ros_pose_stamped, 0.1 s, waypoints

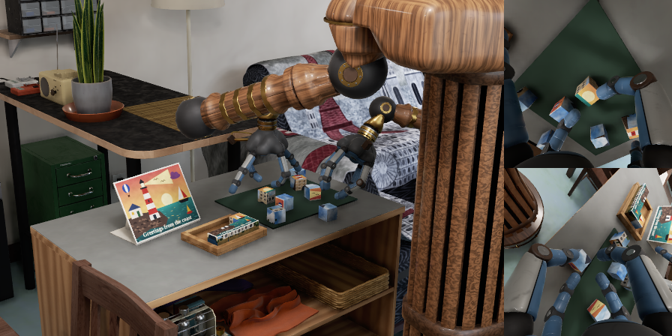R 486 15 90, -8 64 -77, 97 22 9, 50, tips 0 -35 178, 35 0 179, 0 35 179, -35 0 179. L 677 137 65, 0 0 -100, 96 29 0, 46, tips 0 33 163, 146 0 157, 0 -33 163, -146 0 157. Base. Camera -1192 1175 857, 84 -44 -33, -47 -88 0
right_pose: {position: {x: 0.4857, y: 0.0154, z: 0.0900}, orientation: {x: -0.573, y: -0.745, z: -0.245, w: 0.240}}
right_gripper: {position: 0.0498}
right_thumb: {thumb_x: 0.0000, thumb_y: -0.0349, thumb_z: 0.1784}
right_index: {index_x: 0.0349, index_y: 0.0002, index_z: 0.1790}
right_middle: {middle_x: -0.0003, middle_y: 0.0345, middle_z: 0.1787}
right_ring: {ring_x: -0.0348, ring_y: -0.0002, ring_z: 0.1788}
left_pose: {position: {x: 0.6769, y: 0.1370, z: 0.0653}, orientation: {x: -0.596, y: -0.803, z: -0.001, w: 0.002}}
left_gripper: {position: 0.0457}
left_thumb: {thumb_x: 0.0000, thumb_y: 0.0326, thumb_z: 0.1626}
left_index: {index_x: 0.1457, index_y: -0.0001, index_z: 0.1573}
left_middle: {middle_x: 0.0003, middle_y: -0.0327, middle_z: 0.1629}
left_ring: {ring_x: -0.1455, ring_y: -0.0001, ring_z: 0.1574}
base: {forward: 0.0000, left: 0.0000, turn_left: 0.000}

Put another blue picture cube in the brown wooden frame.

right_pose: {position: {x: 0.4858, y: 0.0144, z: 0.0903}, orientation: {x: -0.574, y: -0.744, z: -0.244, w: 0.241}}
right_gripper: {position: 0.0496}
right_index: {index_x: 0.0348, index_y: 0.0003, index_z: 0.1790}
right_middle: {middle_x: -0.0003, middle_y: 0.0343, middle_z: 0.1786}
right_ring: {ring_x: -0.0352, ring_y: -0.0002, ring_z: 0.1781}
left_pose: {position: {x: 0.6775, y: 0.1357, z: 0.0595}, orientation: {x: -0.593, y: -0.805, z: -0.002, w: 0.003}}
left_gripper: {position: 0.0462}
left_index: {index_x: 0.1449, index_y: -0.0001, index_z: 0.1581}
left_middle: {middle_x: 0.0003, middle_y: -0.0334, middle_z: 0.1629}
base: {forward: -0.0001, left: 0.0005, turn_left: 0.001}
